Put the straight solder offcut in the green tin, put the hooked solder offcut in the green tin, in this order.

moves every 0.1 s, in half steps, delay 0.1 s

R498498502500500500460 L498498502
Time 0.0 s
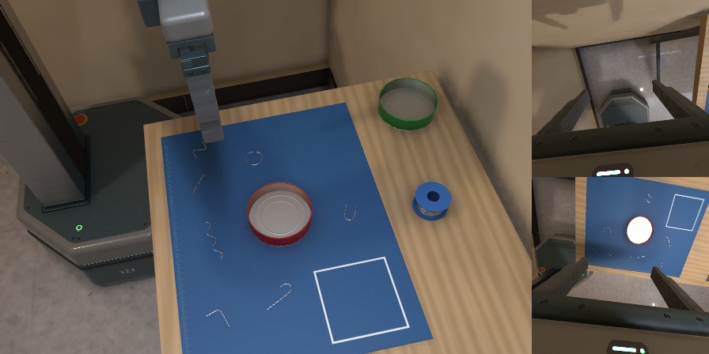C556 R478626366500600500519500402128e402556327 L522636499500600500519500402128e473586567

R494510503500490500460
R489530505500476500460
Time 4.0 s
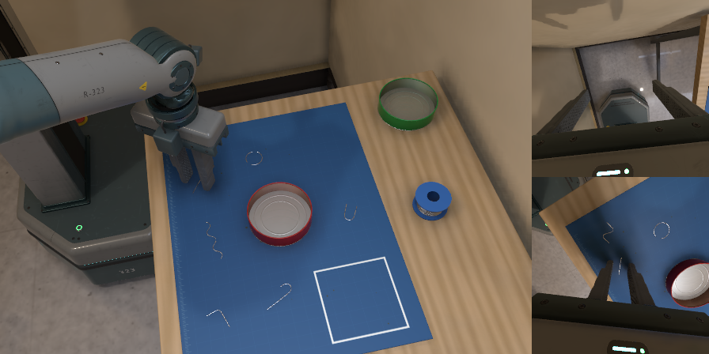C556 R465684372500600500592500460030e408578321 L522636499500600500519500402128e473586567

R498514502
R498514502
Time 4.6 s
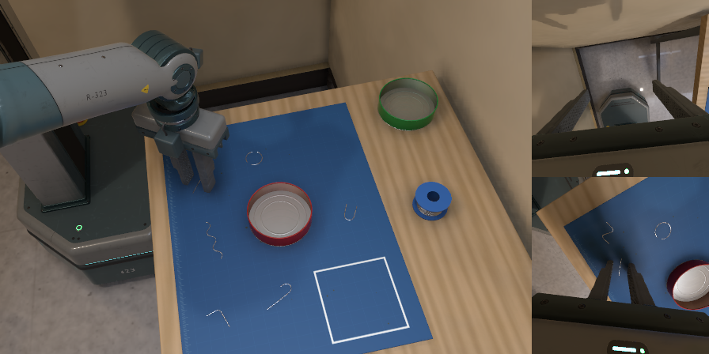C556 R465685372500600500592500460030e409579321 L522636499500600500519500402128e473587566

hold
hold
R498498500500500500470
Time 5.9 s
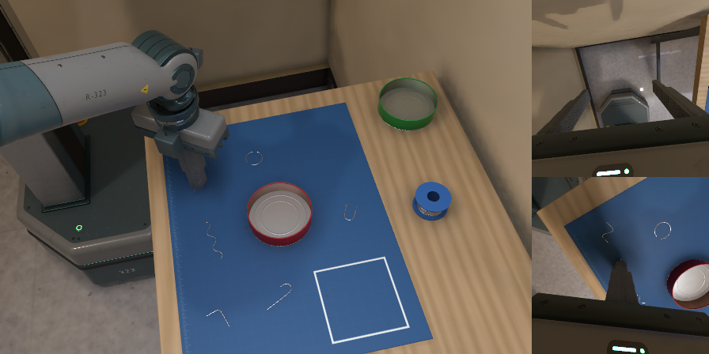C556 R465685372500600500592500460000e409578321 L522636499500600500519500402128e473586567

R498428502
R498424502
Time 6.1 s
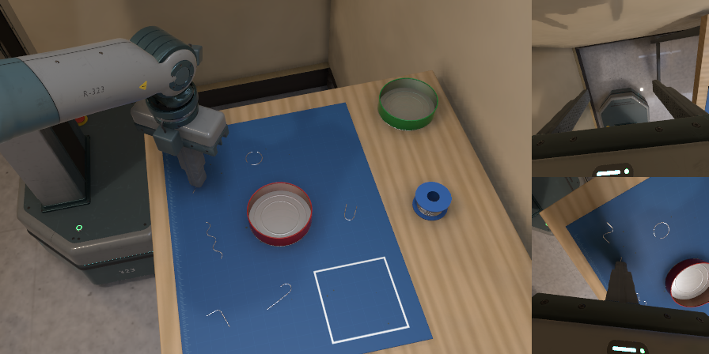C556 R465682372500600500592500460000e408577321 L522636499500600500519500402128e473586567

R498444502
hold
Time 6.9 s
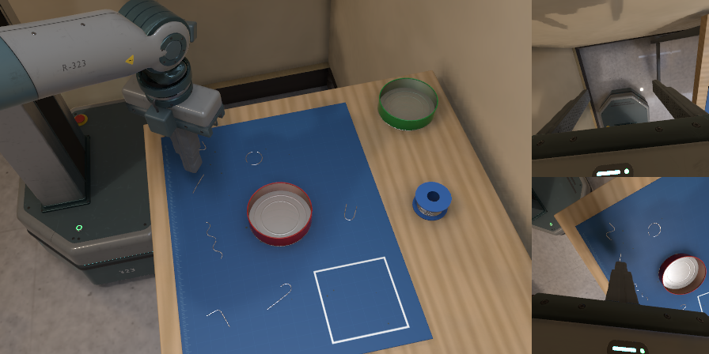C556 R465672372500600500592500460010e404571322 L522636499500600500519500402128e473586567

R498512502
R498514502
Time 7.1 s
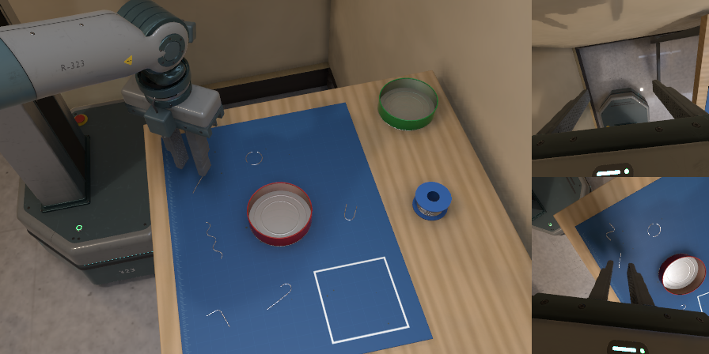C556 R465673372501600500592499460029e404571322 L522635499500600500519500402128e473586567

R498512500
R498512500
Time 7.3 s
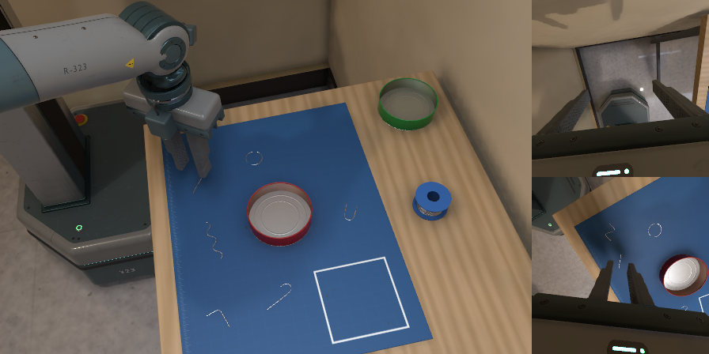C556 R465674372501600500592500460029e405572322 L522636499500600500519500402128e473586567

R498512502
R498514502
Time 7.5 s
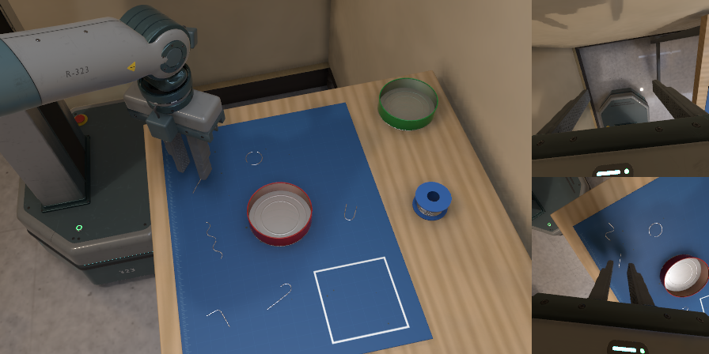C556 R465675371501600500592499460029e405572322 L522636499500600500519500402128e473586567

R498514502
R498514502
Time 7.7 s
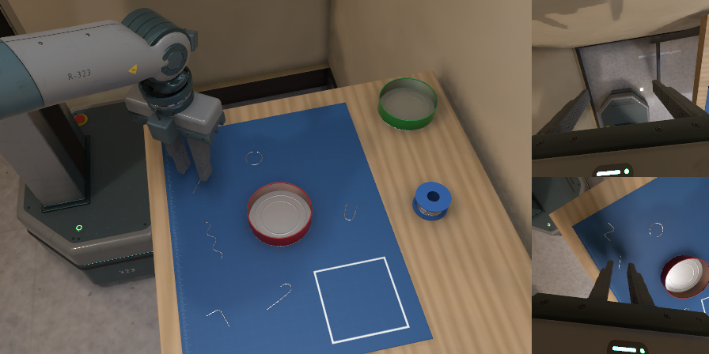C556 R465677372501600500592500460029e406573322 L522636499500600500519500402128e473586567

R498512502
R498512502498502500500
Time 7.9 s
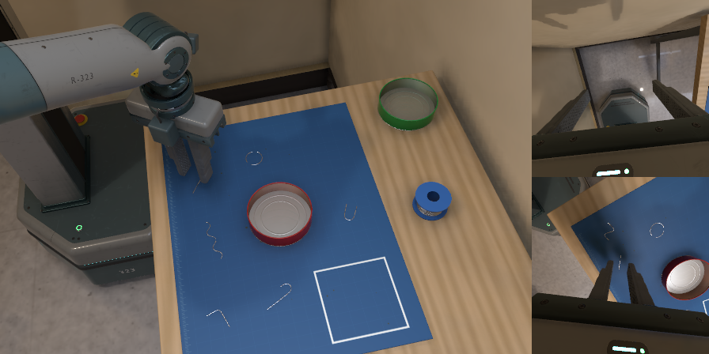C556 R465678372501600500592500460029e406574321 L522636499500600500519500402128e473586567

R498512502
R498514502
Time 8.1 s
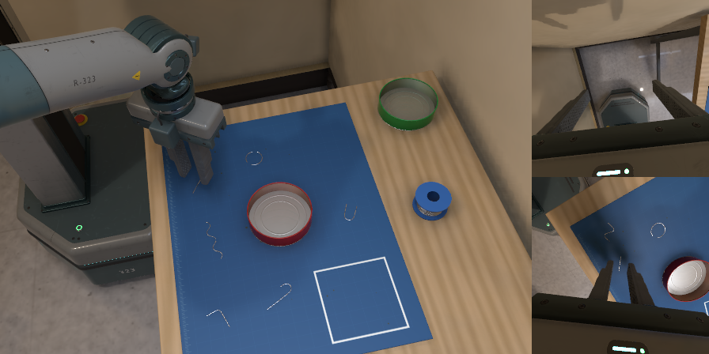C556 R465679372501600500592500460029e407575321 L522636499500600500519500402128e473586567

R498514500500500500500
R498514500
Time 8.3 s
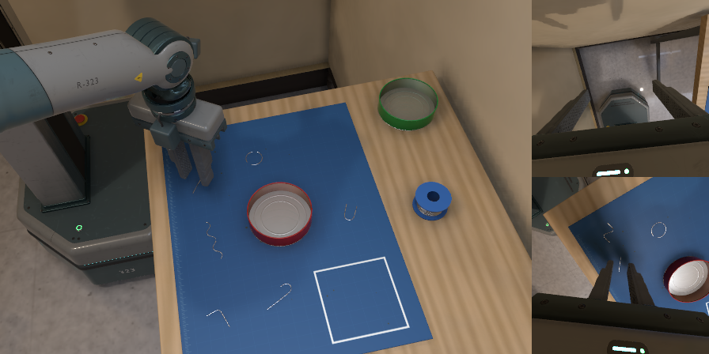C556 R465680372501600500591499459029e407576321 L522636499500600500519500402128e473586567

R498512500
R498512502
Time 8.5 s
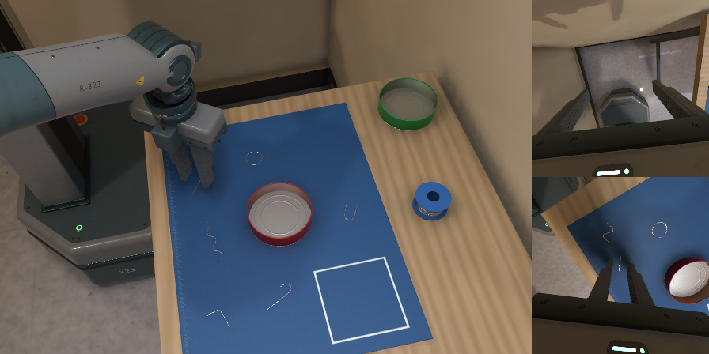C556 R465682372501600500591500459029e408576321 L522636499500600500519500402128e473586567

R498512502
R498514502
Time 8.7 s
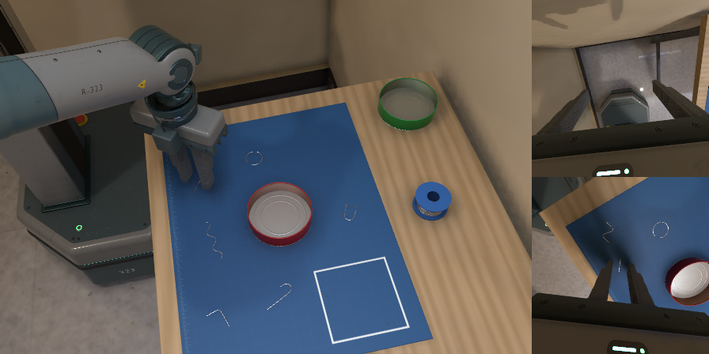C556 R465683371500600500591500459029e408577321 L522636499500600500519500402128e473586567

R498512502
R498512502
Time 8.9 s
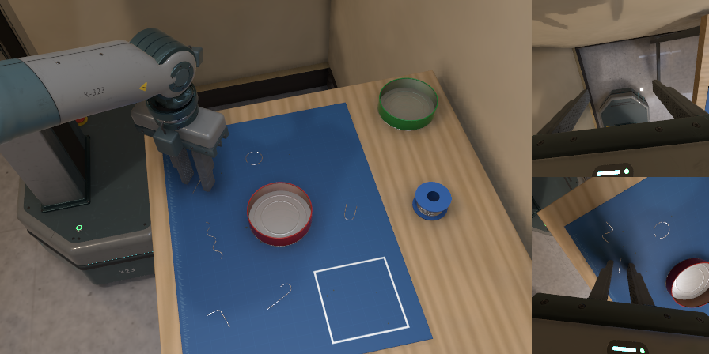C556 R465684372500600500591500459029e409578321 L522636499500600500519500402128e473586567

R498512502
R498498502
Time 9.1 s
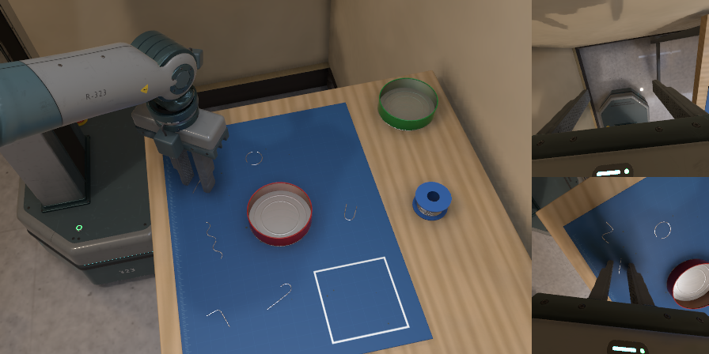C556 R465685372500600500591500459029e409578321 L522635499500600500519500402128e473586567

hold
hold
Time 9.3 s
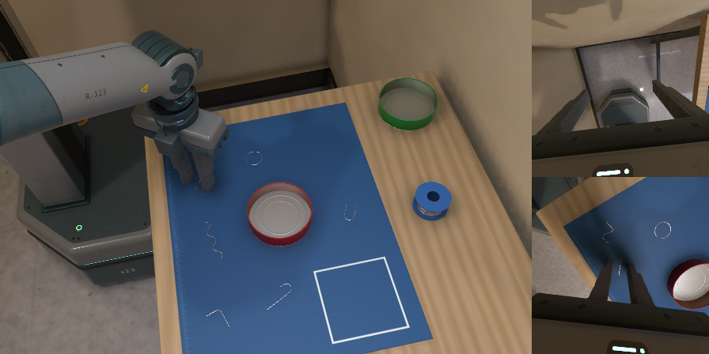C556 R465685372500600500591500459029e409578321 L522635500500600500519500402128e473586567

hold
hold
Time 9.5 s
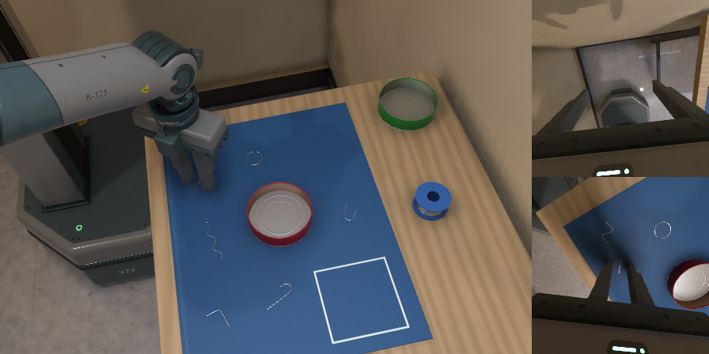C556 R465685372500600500591500459029e409578321 L522636499500600500519500402128e473587566

hold
R498498502500500500471
R498500502
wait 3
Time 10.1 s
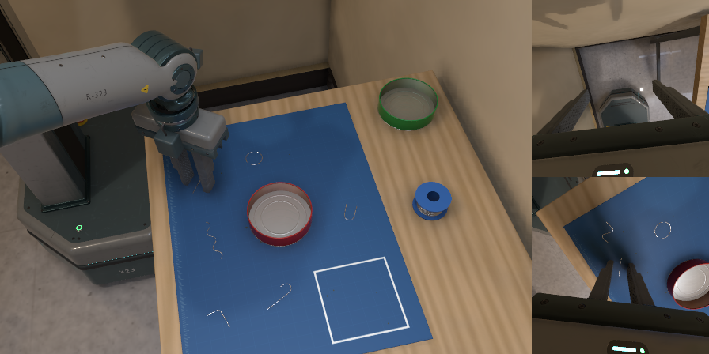C556 R465685372500600500591500459029e409578321 L522635499500600500519500402128e473586567

hold
R500498500500500500506
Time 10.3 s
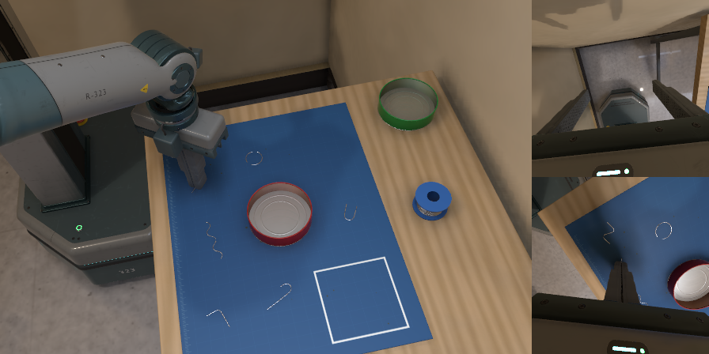C556 R465684372500600500591500459000e409578321 L522635500500600500519500402128e473586567

R498500502
hold
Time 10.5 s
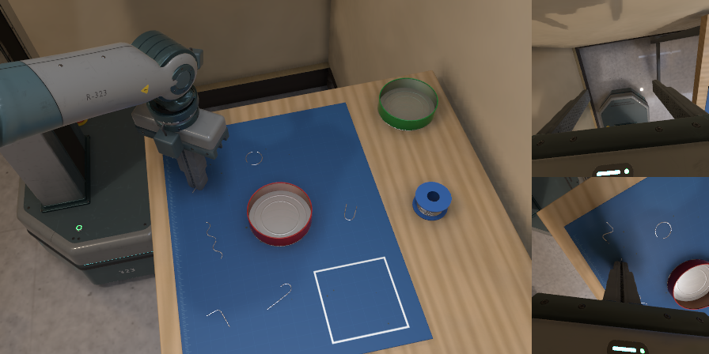C556 R465685372500600500591500459003e409578321 L522636499500600500519500402128e473586567

hold
hold
R498498502500500500495
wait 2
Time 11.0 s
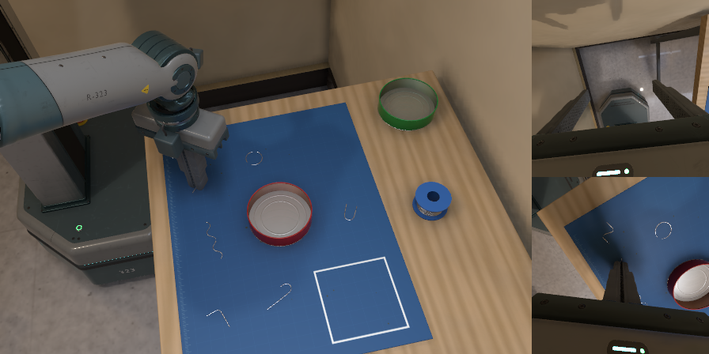C556 R465685372500600500591500460003e409578321 L522636499500600500519500402128e473586567

hold
hold
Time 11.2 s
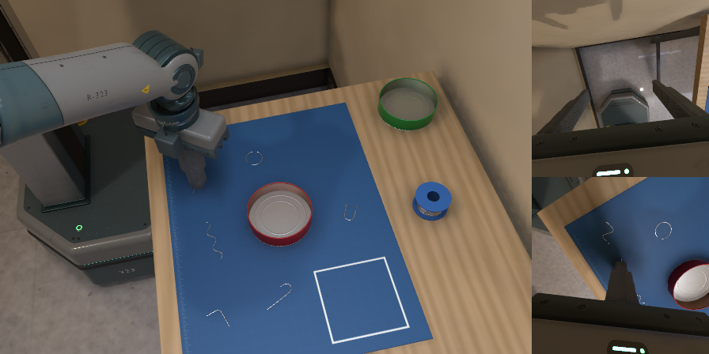C556 R465685372499600500591501460000e409578321 L522636499500600500519500402128e473586567

hold
hold
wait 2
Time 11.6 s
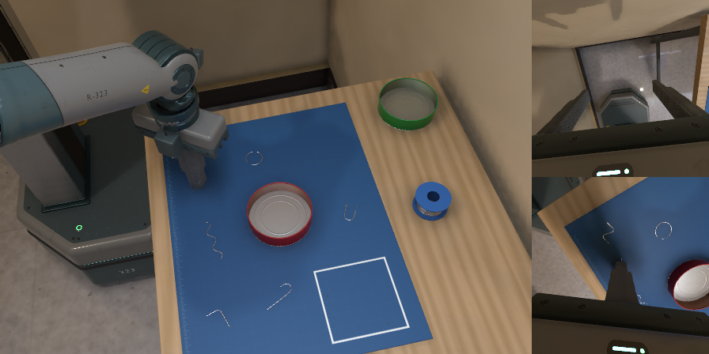C556 R465685372499600500591501460000e409578321 L522636499500600500519500402128e473586567

R498486502
R498468502
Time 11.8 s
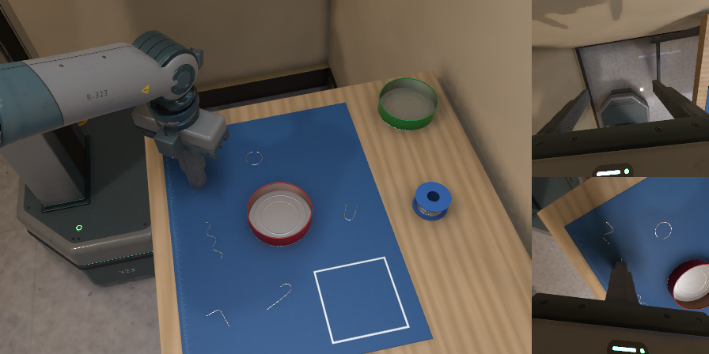C556 R465685372500600500591501460000e409578321 L522636499500600500519500402128e473586567

R498442502
R498422500
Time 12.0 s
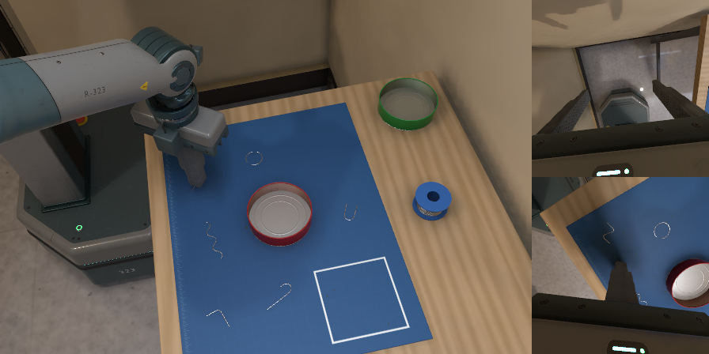C556 R465682372500600500591501460000e409577321 L522636499500600500519500402128e473586567

R496430501
R498454502
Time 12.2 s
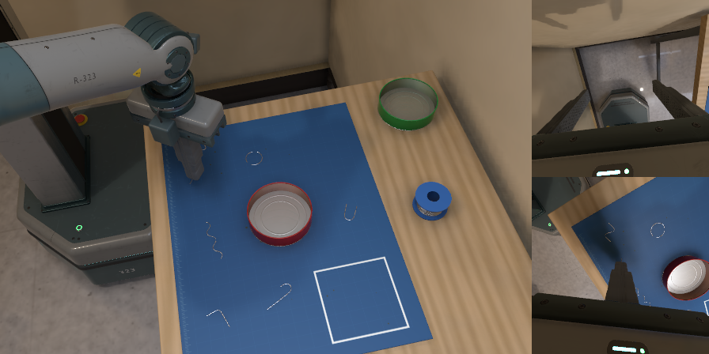C556 R465676372500600500591500460000e407574321 L522636499500600500519500402128e473586567

hold
hold
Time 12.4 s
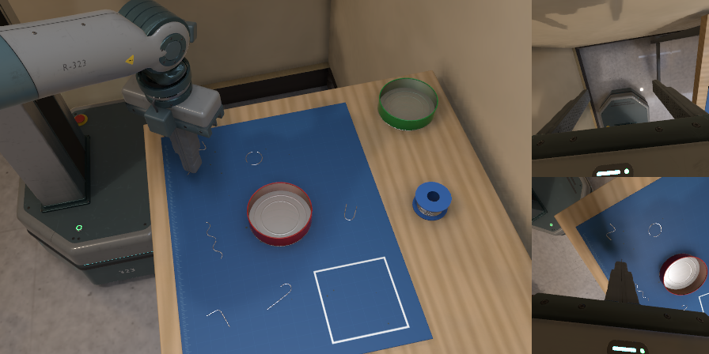C556 R465672372500600500591500460000e405571322 L522635500500600500519500402128e473586567

hold
hold
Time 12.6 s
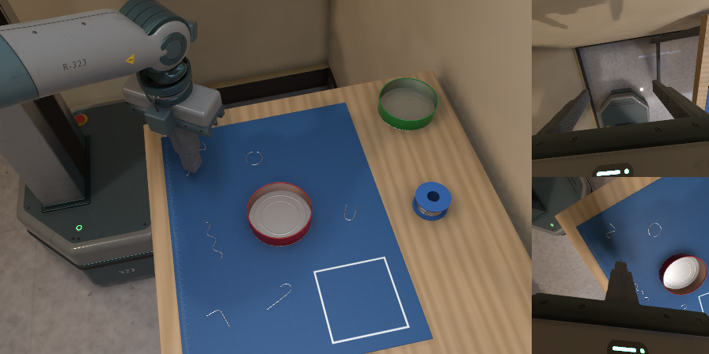C556 R465672372499600500591501460000e405571322 L522636499500600500519500402128e473586567

hold
hold
hold
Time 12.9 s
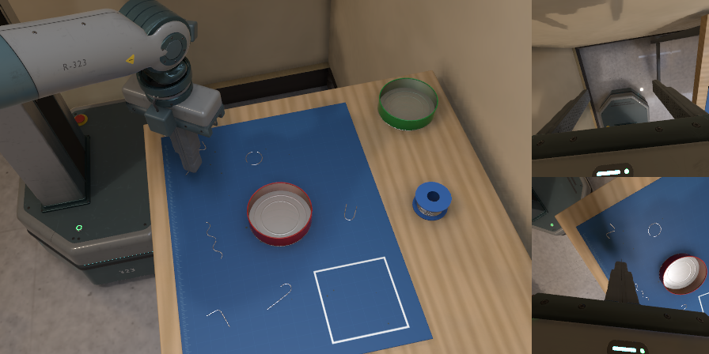C556 R465672372499600500591501460000e405571322 L522636499500600500519500402128e473586567

R521498511500504498500
R546496522500508498500
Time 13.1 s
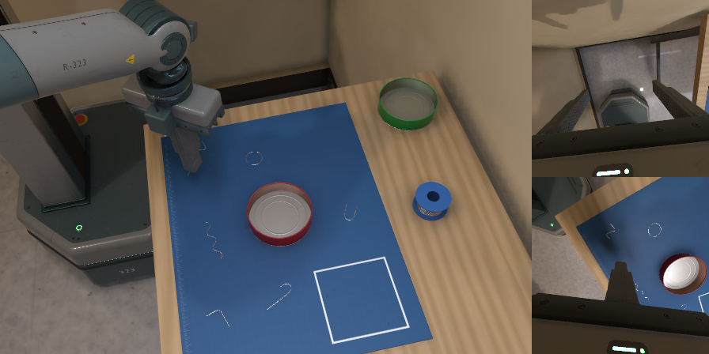C556 R465672372499600500591501460000e405571322 L522636499500600500519500402128e473586567

R582496537502514496500
R605496548502518496500
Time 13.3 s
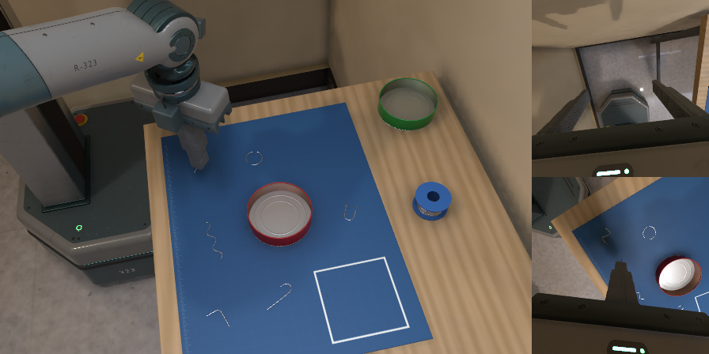C556 R469672374500600501590500457000e407574321 L522635500500600500519500402128e473586567

R618494553503520494500
R618494555502520496500e613724528
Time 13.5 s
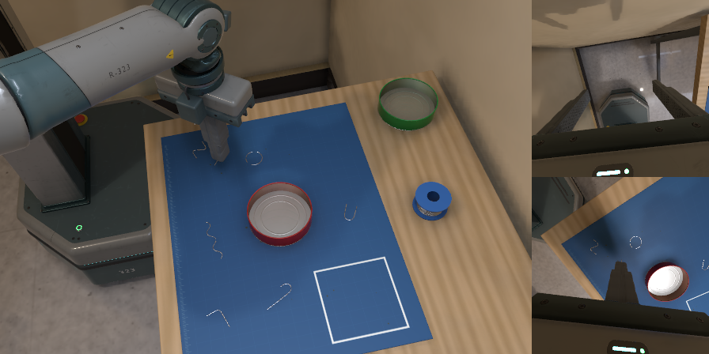C556 R479672377501600501588500453000e413585320 L522636499500600500519500402128e473586567

R620492556503520494500e622704554
R624492556502522496500
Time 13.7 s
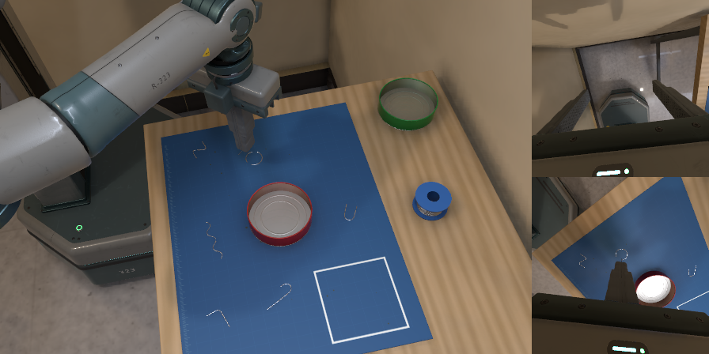C556 R486672381502600502586499449000e422603322 L522636499500600500519500402128e473586567

R628492559501522494500e631618581
R629492561501522494500e623568578
